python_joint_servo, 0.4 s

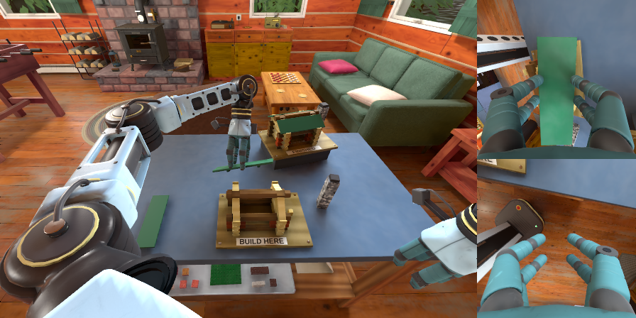R joints 85 39 -74 111 -89 104 -70, 425 -118 191, 0 0 -100, 78 -62 0, 31, tips 19 -24 131, 19 24 131, -19 24 131, -19 -24 131. L joints 85 57 -83 73 -69 112 50, 451 335 163, -42 -28 -86, 76 41 -50, 38, tips 18 28 130, 19 -27 130, -19 -34 131, -19 35 131. Torso joints 665. Base. Head 40 42. Camera 118 55 571, 57 48 -67, 64 -77 0
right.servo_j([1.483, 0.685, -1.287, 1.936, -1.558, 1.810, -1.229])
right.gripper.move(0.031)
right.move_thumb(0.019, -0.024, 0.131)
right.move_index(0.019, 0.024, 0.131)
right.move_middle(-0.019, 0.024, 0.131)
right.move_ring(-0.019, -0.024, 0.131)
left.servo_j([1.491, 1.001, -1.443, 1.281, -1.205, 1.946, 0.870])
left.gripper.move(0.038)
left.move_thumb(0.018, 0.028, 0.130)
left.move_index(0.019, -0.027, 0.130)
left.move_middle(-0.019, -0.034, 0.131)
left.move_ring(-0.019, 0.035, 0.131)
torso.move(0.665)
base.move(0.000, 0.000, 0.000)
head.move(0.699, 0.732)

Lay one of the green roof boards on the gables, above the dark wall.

right.move_index(0.019, 0.023, 0.131)
left.servo_j([1.440, 0.917, -1.445, 1.286, -1.080, 1.923, 1.156])
left.gripper.move(0.023)
left.move_thumb(0.018, 0.025, 0.129)
left.move_index(0.019, -0.021, 0.129)
left.move_middle(-0.019, -0.021, 0.129)
left.move_ring(-0.019, 0.022, 0.129)
head.move(0.696, 0.732)
